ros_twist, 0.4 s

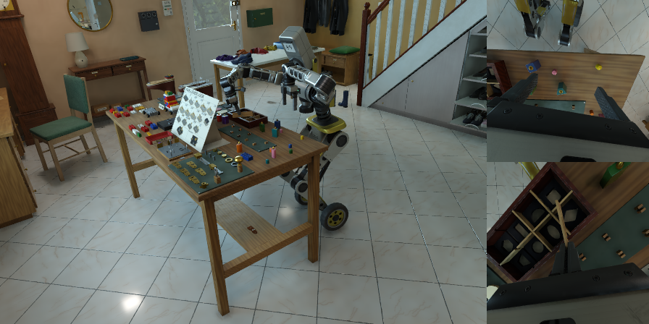R 445 -123 888, -28 10 -95, 33 94 1, 3. L 240 160 971, 0 0 -100, 0 100 0, 110. Base. Camera 1158 1874 1609, -30 -84 -45, -92 37 -8

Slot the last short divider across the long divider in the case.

right_twist: {linear: {x: -0.078, y: -0.208, z: 0.002}, angular: {x: 0.02, y: 0.00, z: 1.01}}
right_gripper: {position: 0.000}
left_twist: {linear: {x: 0.000, y: 0.000, z: 0.000}, angular: {x: 0.00, y: 0.00, z: 0.00}}
left_gripper: {position: 0.110}
cmd_vel: {linear: {x: 0.000, y: 0.000}, angular: {z: 0.000}}
